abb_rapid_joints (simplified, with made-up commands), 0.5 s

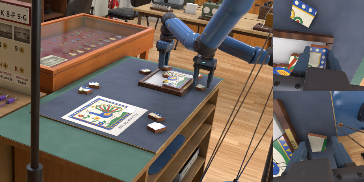R joints -46 0 107 0 -108 120, 327 37 42, 0 0 -100, -96 -27 0, 58. L joints -19 27 75 0 -102 35, 565 47 65, 0 0 -100, 27 -96 0, 38. Torso joints 702. Base. Camera -669 1573 687, 63 -69 -37, -71 -70 10
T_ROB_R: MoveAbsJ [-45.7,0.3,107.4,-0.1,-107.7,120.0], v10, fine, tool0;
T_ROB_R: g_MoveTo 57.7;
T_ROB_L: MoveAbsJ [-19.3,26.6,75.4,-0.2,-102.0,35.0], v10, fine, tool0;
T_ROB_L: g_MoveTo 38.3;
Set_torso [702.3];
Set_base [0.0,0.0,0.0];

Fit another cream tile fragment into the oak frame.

T_ROB_L: MoveAbsJ [-19.3,26.0,74.4,-0.1,-100.4,35.6], v30, fine, tool0;
T_ROB_L: g_MoveTo 28.4;
Set_base [-0.1,-0.1,0.0];
